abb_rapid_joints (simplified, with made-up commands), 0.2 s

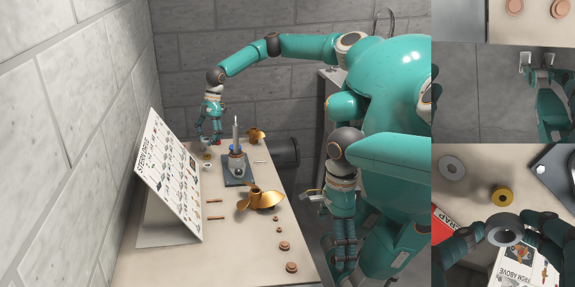R joints 76 70 -71 93 91 -60 -96, 543 -256 880, 21 24 -95, -72 69 2, 34, tips 0 -26 145, 12 25 146, -12 26 146. L joints 54 97 -52 143 -94 75 -27, 276 307 907, 0 0 -100, 0 -100 0, 126, tips 0 75 145, 12 -74 147, -12 -74 147. Torso joints 471. Base. Camera 535 842 1453, -2 -88 -47, -100 5 -5
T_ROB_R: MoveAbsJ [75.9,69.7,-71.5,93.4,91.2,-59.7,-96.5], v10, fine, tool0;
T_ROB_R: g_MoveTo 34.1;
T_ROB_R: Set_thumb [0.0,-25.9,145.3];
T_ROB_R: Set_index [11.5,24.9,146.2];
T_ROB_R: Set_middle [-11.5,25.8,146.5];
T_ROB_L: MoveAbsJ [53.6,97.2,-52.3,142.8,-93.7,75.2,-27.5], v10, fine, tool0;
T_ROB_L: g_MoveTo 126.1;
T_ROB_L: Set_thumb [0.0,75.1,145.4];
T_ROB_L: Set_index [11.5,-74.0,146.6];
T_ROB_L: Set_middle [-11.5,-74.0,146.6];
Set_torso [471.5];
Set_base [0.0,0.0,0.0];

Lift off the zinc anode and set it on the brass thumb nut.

T_ROB_R: MoveAbsJ [73.8,68.2,-72.0,92.4,89.4,-57.5,-96.6], v150, fine, tool0;
T_ROB_R: g_MoveTo 19.6;
T_ROB_R: Set_thumb [0.0,-11.9,140.4];
T_ROB_R: Set_index [11.5,14.9,143.5];
T_ROB_R: Set_middle [-11.5,14.4,143.6];
Set_base [-0.1,0.2,0.0];
